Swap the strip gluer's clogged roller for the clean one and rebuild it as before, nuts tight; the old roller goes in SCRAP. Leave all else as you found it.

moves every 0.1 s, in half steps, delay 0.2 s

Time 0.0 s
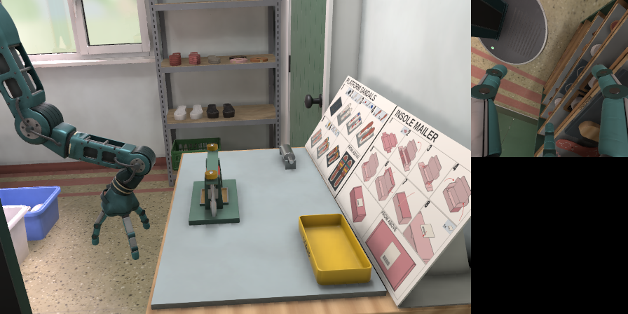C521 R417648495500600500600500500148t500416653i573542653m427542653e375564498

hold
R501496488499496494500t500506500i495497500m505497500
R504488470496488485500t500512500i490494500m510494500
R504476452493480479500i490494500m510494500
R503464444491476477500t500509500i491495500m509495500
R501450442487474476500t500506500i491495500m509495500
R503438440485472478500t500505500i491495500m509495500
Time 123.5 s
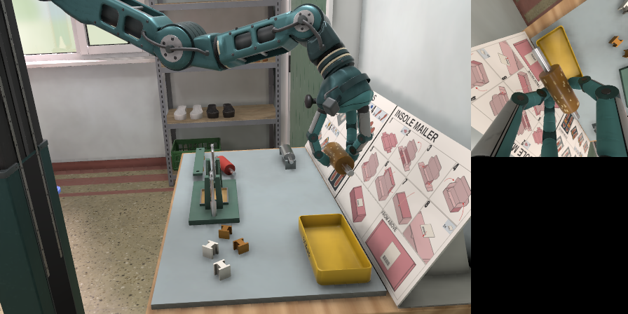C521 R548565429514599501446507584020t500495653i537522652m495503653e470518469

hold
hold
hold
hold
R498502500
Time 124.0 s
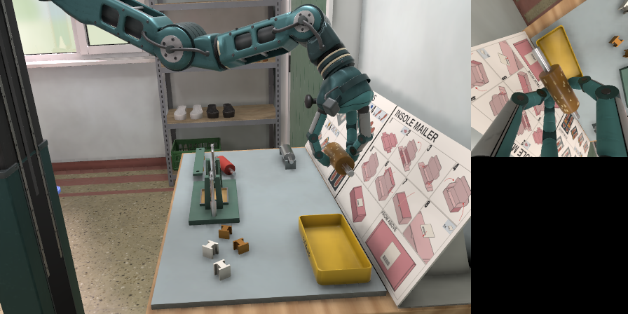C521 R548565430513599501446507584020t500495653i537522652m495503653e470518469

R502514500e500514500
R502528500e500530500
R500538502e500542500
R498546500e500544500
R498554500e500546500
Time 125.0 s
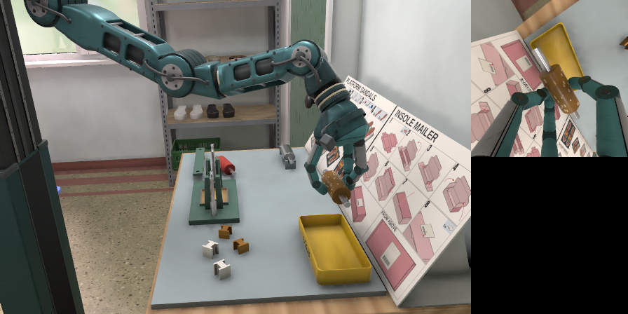C521 R548581429514599501446507584020t500495653i537522652m495503653e470533469

R498536500e500540500
R498540500e500540500
R500538500e500540500
R500538500e500540500
R500532500e502540500
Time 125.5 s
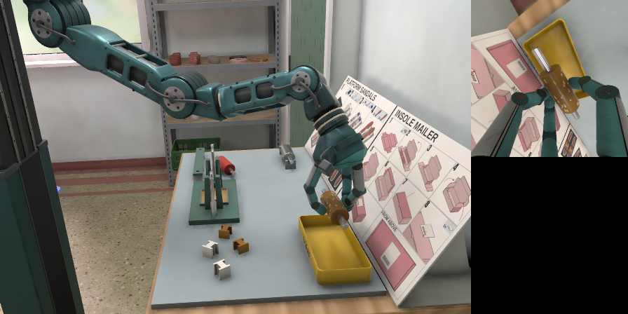C521 R548593430514599501446507584020t500495653i537522652m495503653e470544469

R500522500e502534500
R500508500
hold
hold
hold
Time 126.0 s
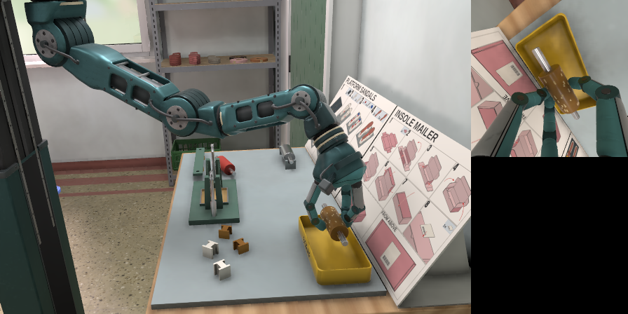C521 R548600429514599501446507584020t500495653i537522652m495503653e470553469

hold
R504518502
R508536503500502500500
R508548503
R504548500
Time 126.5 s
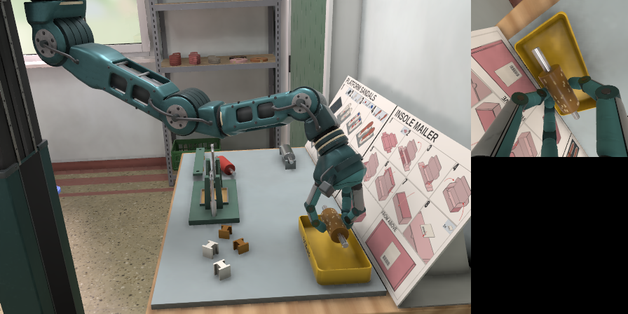C521 R548603430514599501446507584020t500495653i537522652m495503653e470553469

R500542500
R498528500
R500512502
hold
hold
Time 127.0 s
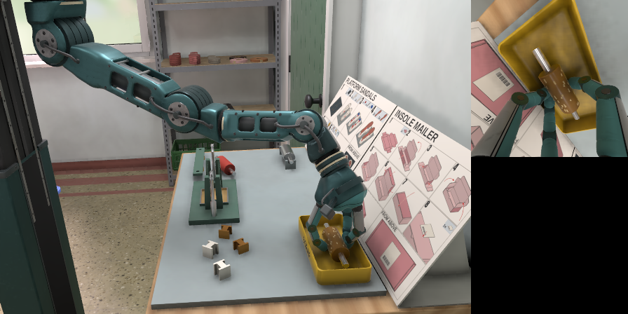C521 R549613430514599501447507585020t500495653i537522652m495503653e471551469

hold
R500502500i505503500
Ri508505500
Ri511506500
hold
Ri501500500
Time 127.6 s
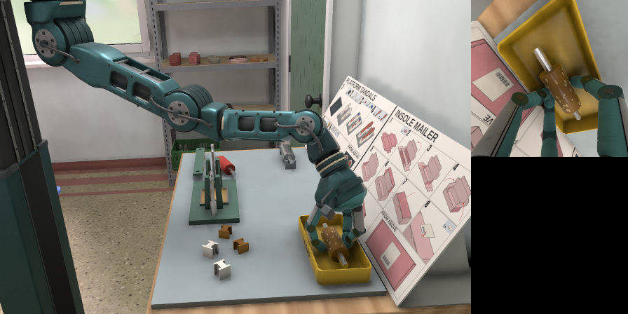C521 R549613430514599501447507585023t500495652i543525652m494503653e471551469

Ri496498500
Ri492495500
Ri490494500
R500500500i494496500
Ri495497499
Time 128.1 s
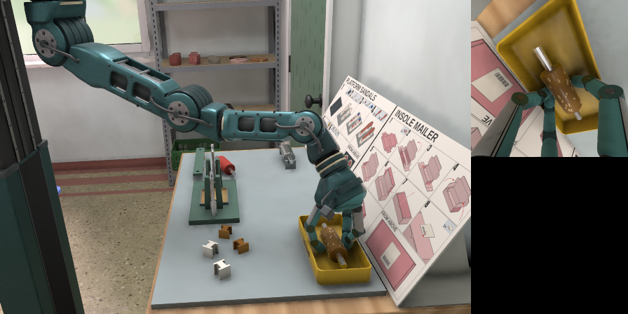C521 R549613430514599501447507585022t500495652i541524652m494503653e471551469

Ri496498499
hold
R500496500i497498499
R498480500i498499499
R496462502
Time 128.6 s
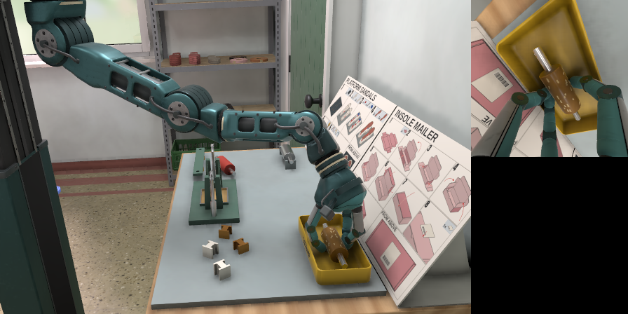C521 R549613430514599501447507585021t500495652i540523652m494503653e471551469

R495452511
R495456526i500500499
R495460556500502502500i502501501
R494466586i503502501
R491470606500502502500
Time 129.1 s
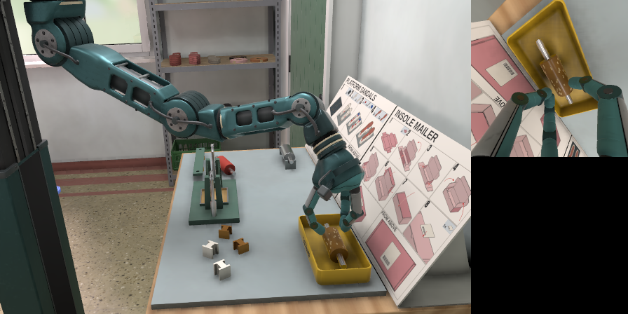C521 R548603433514599501447507585020t500495652i539522651m494503653e470555471

R491476610
R491480612500502502500
R491484612
R491488610502502502500
R493488610
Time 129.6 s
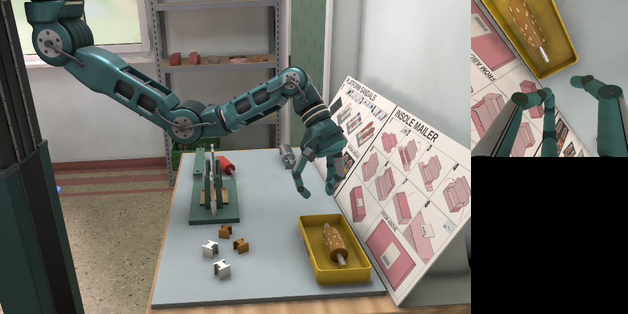C521 R546596461513599500449507586022t500495652i541524652m494503653e468563485

R492490612
R491492612500500504500
R491494612500502504500
R492492612
R491496610
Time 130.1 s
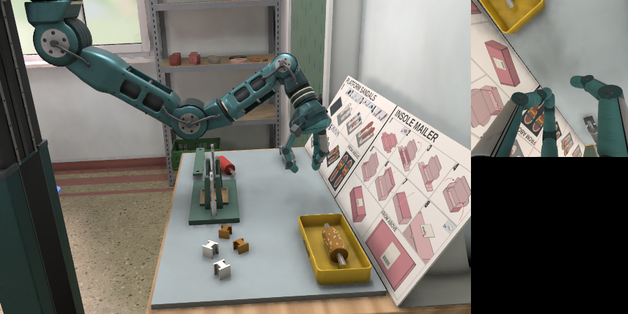C521 R543594490511599500449506586022t500495652i541524652m494503653e468566501

R491496610502502502500
R491498612
R492500612
R491504612500500502500
R491504612500502502500
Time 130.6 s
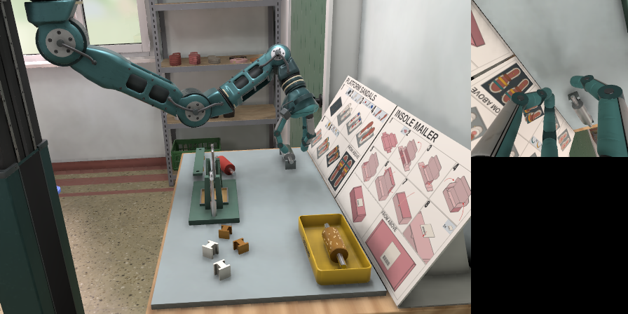C521 R541593519510599500451505587022t500495652i541524652m494503653e468563517

R491510610
R491514606
R493522590
R496528568502502502500
R497530538
